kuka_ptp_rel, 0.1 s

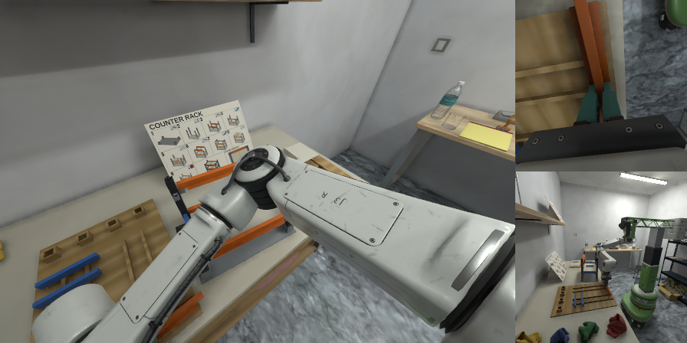R joints 7 75 -111 109 69 -76 15, 689 324 44, 0 0 -100, -100 -3 0, 11. Torso joints 487. Base. Head -37 43. Camera 508 145 594, 58 -44 -68, -60 -80 0

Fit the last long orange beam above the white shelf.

PTP_REL {A1 0.14, A2 0.46, A3 0.53, A4 0.59, A5 0.51, A6 -0.49, A7 0.14}
GRIP(0.0)
